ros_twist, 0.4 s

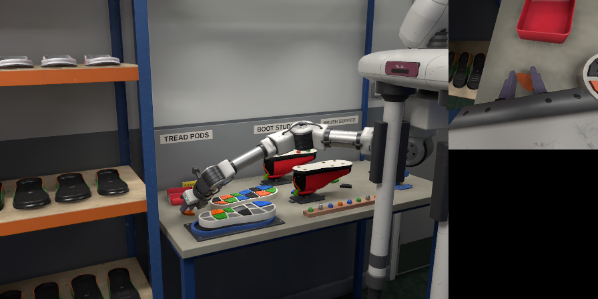R 549 688 23, 61 38 -70, 53 -85 0, 29. Base. Camera -907 768 597, 96 -15 -23, -16 -99 -2

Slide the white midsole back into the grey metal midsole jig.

twist: {linear: {x: -0.001, y: 0.000, z: 0.007}, angular: {x: 0.00, y: 0.00, z: 0.00}}
gripper: {position: 0.043}
cmd_vel: {linear: {x: 0.000, y: 0.000}, angular: {z: 0.000}}
